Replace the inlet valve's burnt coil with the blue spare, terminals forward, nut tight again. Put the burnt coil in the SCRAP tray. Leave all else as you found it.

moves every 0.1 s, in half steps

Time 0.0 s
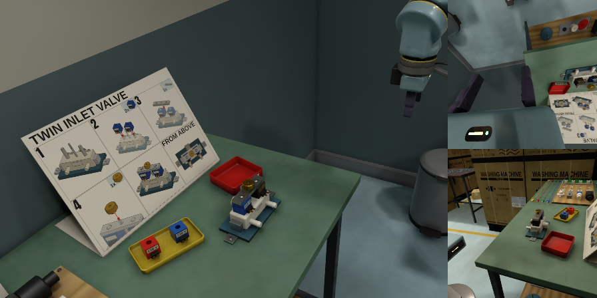C532 R586599429500600500442500418072e652522388

hold
B505500500
B518500500
B533500500
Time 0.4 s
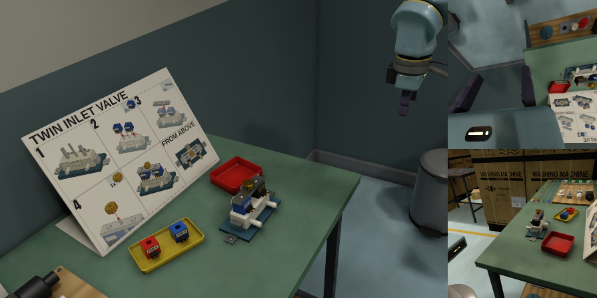C532 R583598431500600500442500418072e650522390

B544500500
B545500500
B539500500
B525500500
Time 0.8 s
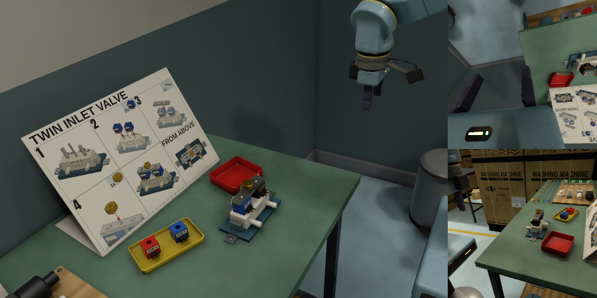C532 R568599442500600500442500418072e634522400

hold
hold
hold
hold
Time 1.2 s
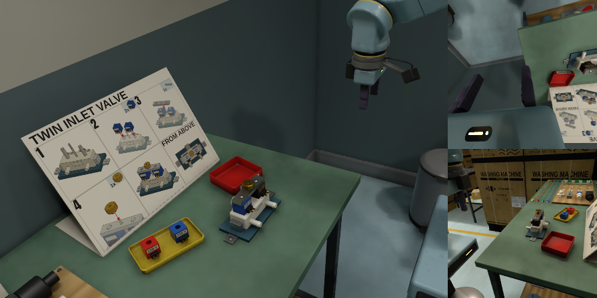C532 R567599442500600500442500418072e633522402

hold
hold
hold
R491502496500512500466
R482504492500528500500
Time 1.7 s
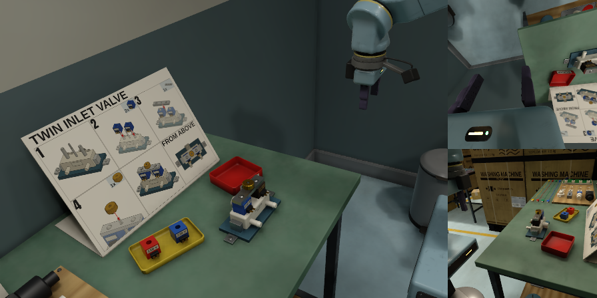C532 R567599442500600500441500419072e632522402

R466506485500552500500
R452508480500570500500
R446510477500578500500
R446510477500582500500
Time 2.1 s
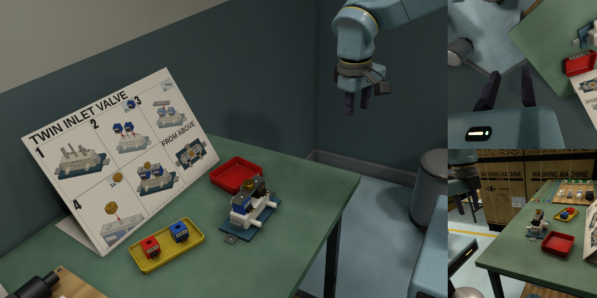C532 R557600438500600500410501456038e626522404

R446510477500582500500
R446510477500582500500
R446510477498584502500
R445510475498584502500
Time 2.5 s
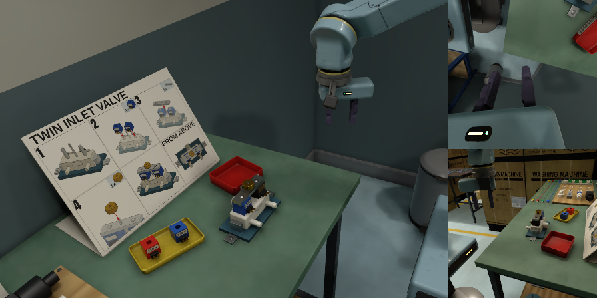C532 R546603434500600500401500517038e617523407

R443510476500584500500
R443510476500586500500
R443512476500588500500
R443512476500588500500
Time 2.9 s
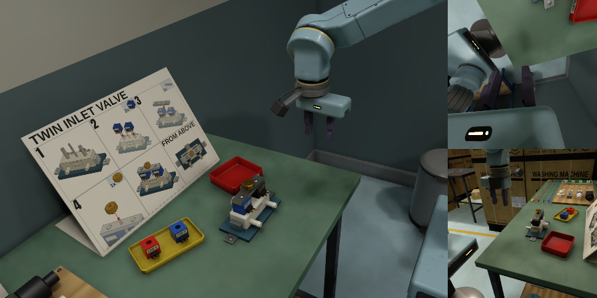C532 R533605428501600500432500573038e606525409

R441512474500588500500
R439510475498590502500
R439510475500592502500
R443510476500588500500
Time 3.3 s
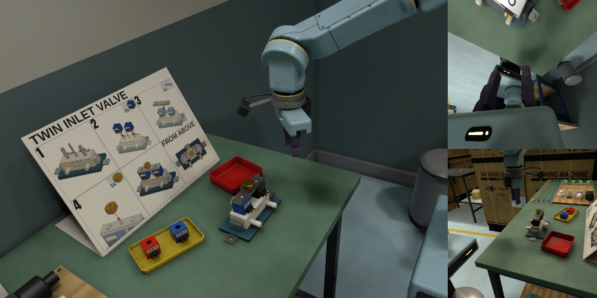C532 R520607423500600500493500600038e595529408

R457510481500566500500
R473506490500540502500
R484502493500526502500
R487502495500524502500
